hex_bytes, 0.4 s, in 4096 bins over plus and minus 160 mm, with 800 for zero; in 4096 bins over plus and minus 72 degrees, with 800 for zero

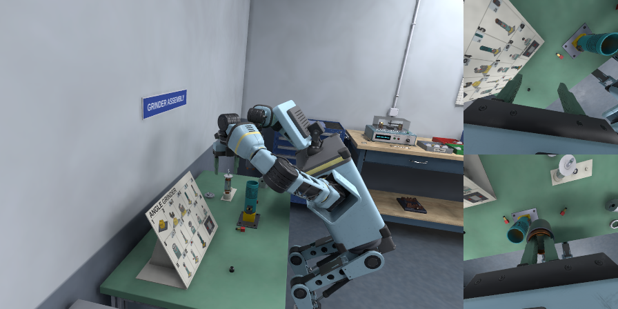R 133 450 1419, -1 100 0, 20 0 98, 14. L 7 440 1171, 1 100 -1, 95 0 31, 72. Base. Camera 755, 2 30 95, 100 -7 0

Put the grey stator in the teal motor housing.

800800800800800800D7C8008008008008008005767C48DA800
